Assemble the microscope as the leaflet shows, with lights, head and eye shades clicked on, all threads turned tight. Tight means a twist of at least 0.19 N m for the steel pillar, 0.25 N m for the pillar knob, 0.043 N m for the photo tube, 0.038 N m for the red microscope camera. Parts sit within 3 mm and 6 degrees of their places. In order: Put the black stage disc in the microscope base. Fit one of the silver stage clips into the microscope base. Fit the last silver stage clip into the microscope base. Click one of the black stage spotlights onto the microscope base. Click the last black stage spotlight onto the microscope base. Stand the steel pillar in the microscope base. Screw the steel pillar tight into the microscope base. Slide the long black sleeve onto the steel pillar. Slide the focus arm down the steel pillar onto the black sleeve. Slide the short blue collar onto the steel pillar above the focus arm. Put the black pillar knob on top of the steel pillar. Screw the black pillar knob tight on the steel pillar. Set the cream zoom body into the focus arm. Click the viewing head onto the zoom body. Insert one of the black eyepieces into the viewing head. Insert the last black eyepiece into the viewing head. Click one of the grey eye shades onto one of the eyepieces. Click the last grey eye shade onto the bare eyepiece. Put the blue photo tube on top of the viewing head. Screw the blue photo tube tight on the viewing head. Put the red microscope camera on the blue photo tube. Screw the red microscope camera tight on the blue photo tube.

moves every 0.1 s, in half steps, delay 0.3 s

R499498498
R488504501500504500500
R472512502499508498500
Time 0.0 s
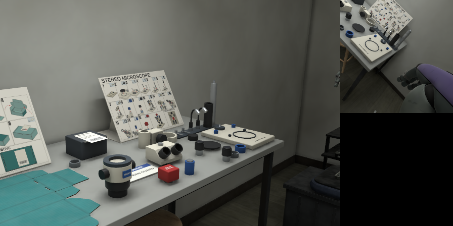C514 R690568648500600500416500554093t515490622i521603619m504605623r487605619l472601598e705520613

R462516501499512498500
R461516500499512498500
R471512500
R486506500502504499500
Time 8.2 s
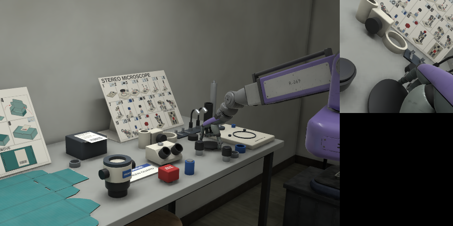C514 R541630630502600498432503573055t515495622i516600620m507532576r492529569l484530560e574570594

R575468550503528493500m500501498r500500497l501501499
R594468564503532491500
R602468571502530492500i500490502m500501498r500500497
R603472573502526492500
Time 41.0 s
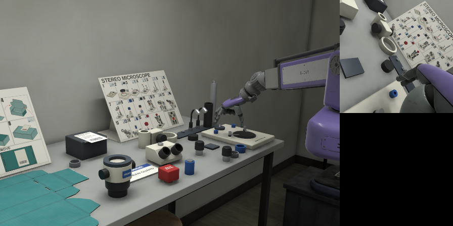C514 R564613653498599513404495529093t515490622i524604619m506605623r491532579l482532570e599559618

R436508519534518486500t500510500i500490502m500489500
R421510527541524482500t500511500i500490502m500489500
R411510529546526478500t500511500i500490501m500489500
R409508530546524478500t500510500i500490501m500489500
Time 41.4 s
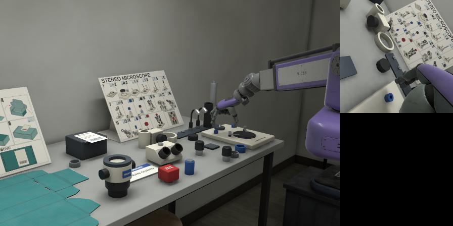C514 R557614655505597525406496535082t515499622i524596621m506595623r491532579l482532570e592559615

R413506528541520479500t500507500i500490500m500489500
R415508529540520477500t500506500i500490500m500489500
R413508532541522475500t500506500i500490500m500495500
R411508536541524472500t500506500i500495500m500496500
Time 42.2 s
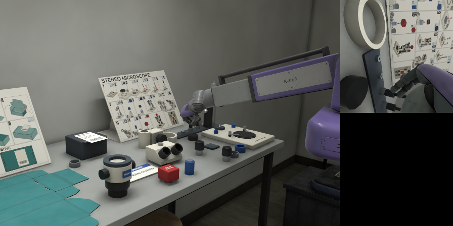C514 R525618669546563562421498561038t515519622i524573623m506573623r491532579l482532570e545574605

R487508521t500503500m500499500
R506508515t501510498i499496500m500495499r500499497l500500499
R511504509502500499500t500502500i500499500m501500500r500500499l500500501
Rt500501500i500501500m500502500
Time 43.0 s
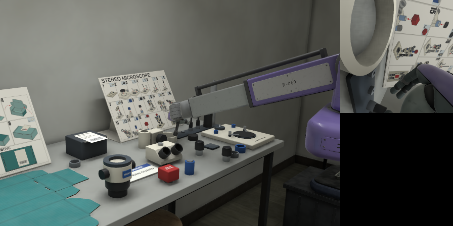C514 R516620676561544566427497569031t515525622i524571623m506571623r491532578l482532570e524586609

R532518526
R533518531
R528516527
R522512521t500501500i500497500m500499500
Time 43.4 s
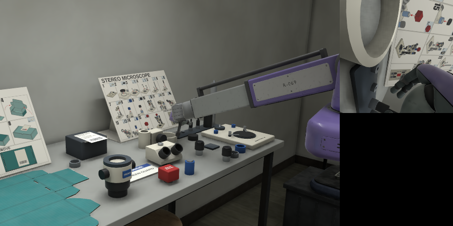C514 R518622679560544567426497568031t515525622i524571623m506571623r491532578l482532570e526587610

R513506513t500504500i500494500m500496500
R506502505i500494500
Rt500504500i500494499m500496500
Rt500504500i500494499m500496500
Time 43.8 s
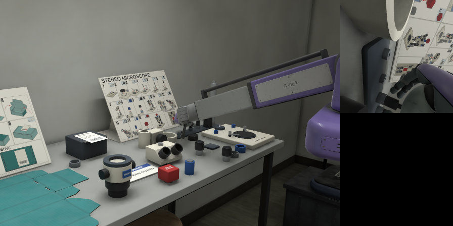C514 R523625684560544567426497568030t515525622i524570623m506571623r491532578l482532570e531590615

Rm500496500
Rt499504500i500502500m500496500
Rt499504500m500496500
Rt500504500m500496500
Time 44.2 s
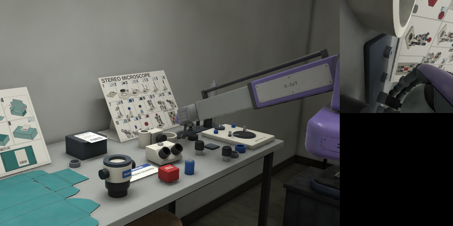C514 R524625684560544567426497567018t516530622i524563623m506565623r491532578l482532570e531591616

Rt501504499i500499500m500498499r500499499
Rt502513495i499493499m500493497r500499496l501500498
Rt503522490i498488497m500488494l502499496
Rt503524489i498488497m499487494r500499496
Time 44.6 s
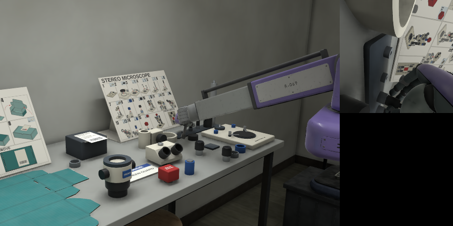C514 R524625684560544567426497567015t515533622i524565623m506563623r491532578l482532570e531591616

Rt503524489i498488497m499486494r500499496l502499496
Rr500499496l501499496
Rr500499496l501499496
R501488502501500502500t502524489r500499496l501500496
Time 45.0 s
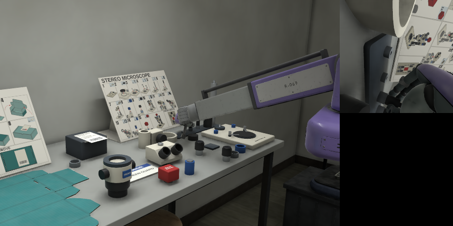C514 R524625684560544567426497567011t516535621i523562623m506562623r491531575l483531566e531591616

R503472501r500499496l501500497
R510462493r500499496l501500498
R525466483r500499496l500500498
R549472472499500498500
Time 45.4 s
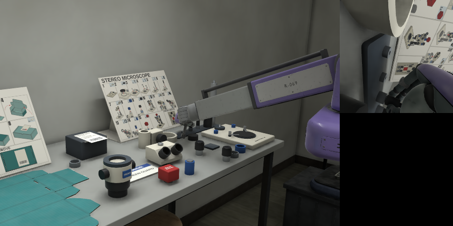C514 R524624684559544567426497567011t515535621i523562623m506562623r491529570l484530561e531590616

R575470461497498499500r500500496l500501499
R601466463497498499500
R618466478
R626472504499500498500r500500497l501500500
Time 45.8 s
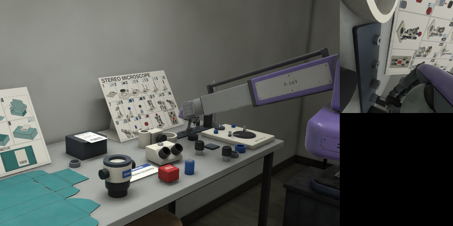C514 R530618681559544567426497567011t515535621i523562623m506562623r492528567l483530558e536585613

R627478527
R616486542499500498500
R602496544
R582506539499500498500
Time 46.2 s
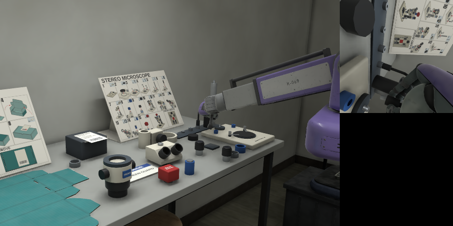C514 R553612678558545567425498566011t515535621i523562623m506562623r492529565l483531556e557578607

R562512528
R541518518
R519522506
R506520501
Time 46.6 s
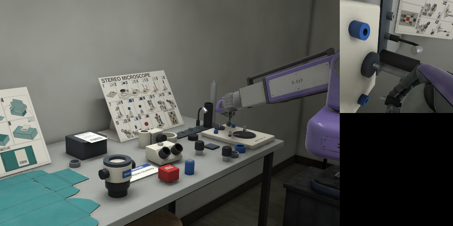C514 R572612686558545567425499566011t515535621i523562623m506562623r492528565l483531556e574576614

hold
hold
hold
R500502500498500501500
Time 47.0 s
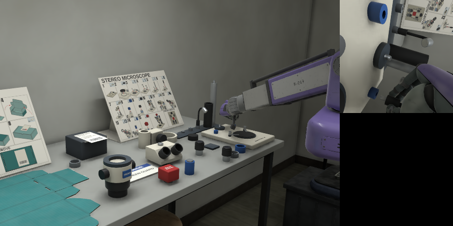C514 R576616688559545567425499566011t515535621i523562623m506562623r492528565l483531556e578580616

R500504500497500502500
R500504500497500502500
R500504500497500502500
hold
hold
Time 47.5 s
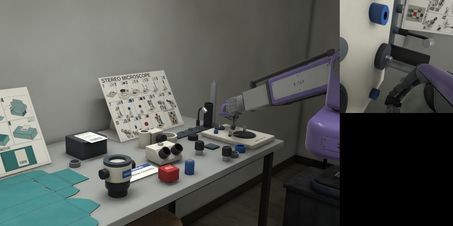C514 R575617688558546567425500566011t515535621i523562623m506562623r492528565l483531556e578580616

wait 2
R502502499t502523489i499489497m499485493
R502504499
R500506500
R499506498
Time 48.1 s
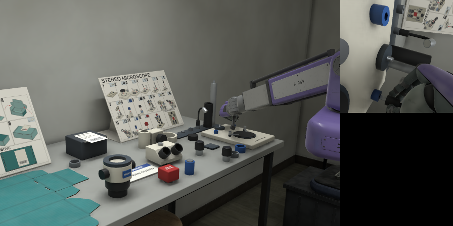C514 R575618688558548566425500566011t515535621i523562623m506562623r492528565l483531556e578580617

hold
hold
hold
R502504499
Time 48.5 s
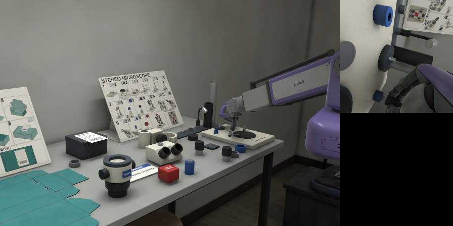C514 R575619688558548566425500566011t515535621i523562623m506562623r492528565l483531556e578582617

R502508499
R502510499
R502510499
R502508499
R500510500
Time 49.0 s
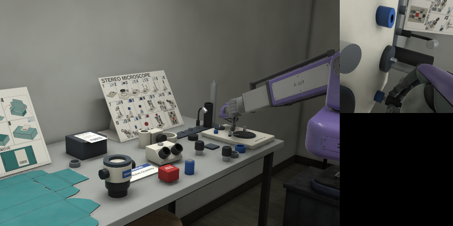C514 R575619688558547566425500566011t515535621i523562623m506562623r492528565l483531556e578582617

R501512502
R503514501
R503516501
R503516501
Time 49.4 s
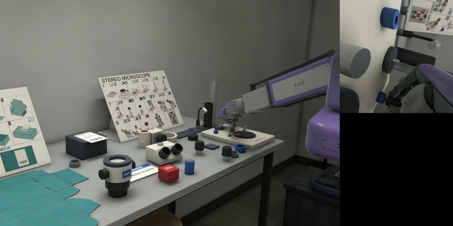C514 R575621688558547566425500566011t514535621i523562623m506562623r492528565l483531556e578583617

Rt506523490
hold
R503500501
R503494501
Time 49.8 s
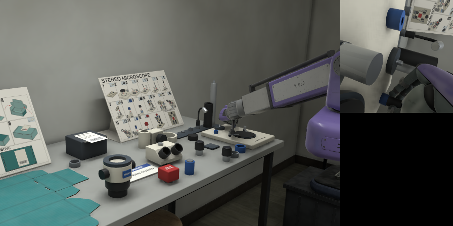C514 R575622688558547566425500566011t512535621i523561623m506562623r492528565l483531556e578585617

R503494501
hold
R502496499
hold
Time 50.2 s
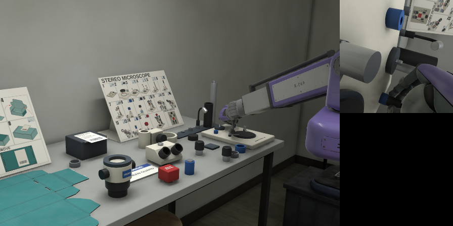C514 R575622688558548566425500566011t514535621i523562623m506562623r492528565l483531556e578584617

hold
R500500500497504499500
R500502500497508499500
R500502500497508499500
Rt504518493i499492498m499489495
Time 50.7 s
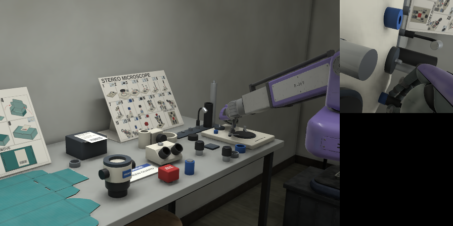C514 R575622688558548566425500566011t515535621i524562623m506562623r492528565l483531556e578584617

R500502500501502502500t502506498i500497499m500496498r500500499
Rt501500500i500501500m500501500r500501500l499500500
Rt501500500r499500500l499500500
Rt501500500i500501500m500501500r500500499l501500500
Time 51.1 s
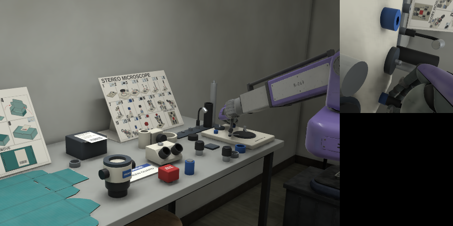C514 R575622688561549563428501569012t514535621i524562623m506562623r492528565l483531556e576583618

Rt501500500i500501500m500501500r500499500l501500500
R503500501t500498499i500503500m500503500
Rt501492499i500507500m500506500r500500503l500500502
Rt501492500l500500509
Rt501495501i500503500r500502507l500500507
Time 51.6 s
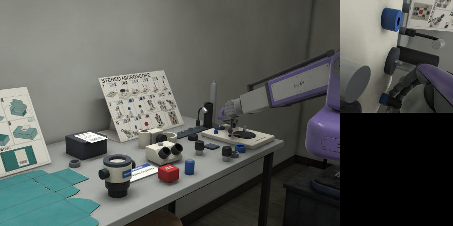C514 R575622688561549563428500569016t514533622i524563623m506564623r492528565l483531556e576584618

Rt500499501l499501509
hold
Rr499501503l500501505
Rr499501503l501501503
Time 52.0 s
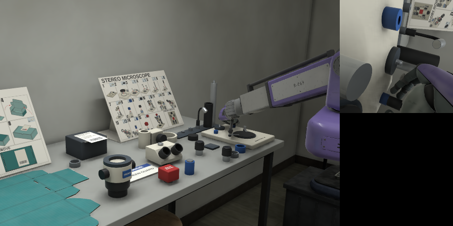C514 R575622688561549563428500569029t515525622i524570623m506569623r492529570l483530562e576584618

R494494492r499501503l500501502
R483486482r500501503l500501502
R473476470t500499500i500501500m500502500l500501502
R464470462r500500501
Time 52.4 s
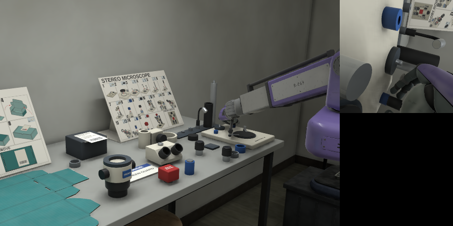C514 R575622688561549563428500569029t515525622i524570623m506570623r491531576l482531568e576584618

R451466453500502500500m500501500
R431464448500504500500
R414470452501506502500
R401484465501508502500
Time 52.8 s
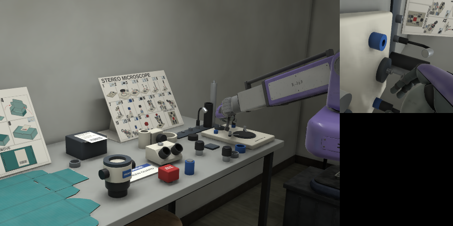C514 R569618682561549563428500569031t515525622i524570623m506571623r491532578l481532570e573581613

R393498488499508503500
R384510514499508503500
R387516536501508502500
R396518549502508503500
